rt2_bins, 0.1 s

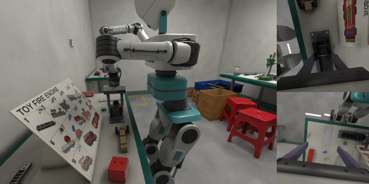R 406 -350 287, 0 0 -100, 0 100 0, 128. L 354 -20 34, 0 0 -100, 100 1 0, 66. Base. Camera 339 745 395, -16 -94 -30, -98 17 -1

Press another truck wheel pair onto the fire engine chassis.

0 128 128 128 128 128 128 0 128 128 127 128 128 128 144 128 128 128
